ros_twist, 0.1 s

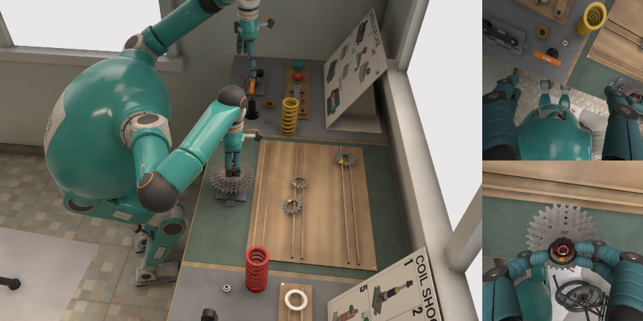R 324 -351 93, -1 -2 -100, -18 -98 2, 35, tips 0 -28 130, 12 24 131, -12 24 131. L 438 -53 251, 0 0 -100, 0 -100 0, 126, tips 0 75 145, 12 -74 147, -12 -74 147. Base. Camera 162 -1197 958, 16 70 -70, 98 -22 0

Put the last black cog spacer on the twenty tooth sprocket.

right_twist: {linear: {x: 0.004, y: -0.005, z: -0.010}, angular: {x: 0.00, y: 0.00, z: 0.00}}
right_gripper: {position: 0.020}
right_thumb: {thumb_x: 0.000, thumb_y: 0.000, thumb_z: 0.000}
right_index: {index_x: 0.000, index_y: 0.000, index_z: 0.000}
right_middle: {middle_x: 0.000, middle_y: 0.000, middle_z: 0.000}
left_twist: {linear: {x: 0.000, y: 0.000, z: 0.000}, angular: {x: 0.00, y: 0.00, z: 0.00}}
left_gripper: {position: 0.126}
left_thumb: {thumb_x: 0.000, thumb_y: 0.000, thumb_z: 0.000}
left_index: {index_x: 0.000, index_y: 0.000, index_z: 0.000}
left_middle: {middle_x: 0.000, middle_y: 0.000, middle_z: 0.000}
cmd_vel: {linear: {x: 0.000, y: 0.000}, angular: {z: 0.00}}
